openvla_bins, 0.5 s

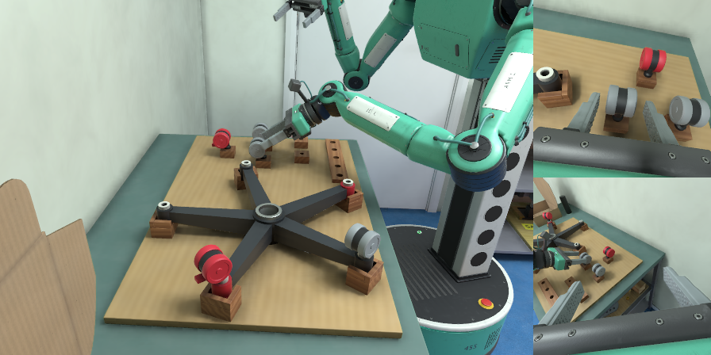R 78 -501 1326, -62 70 -35, -74 -38 55, 110. L -1 -102 1112, -83 46 31, 6 -48 88, 60. Base. Camera 537, 1 -88 -48

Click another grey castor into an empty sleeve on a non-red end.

128 128 128 128 128 128 255 120 139 133 127 129 126 140 128 128 128
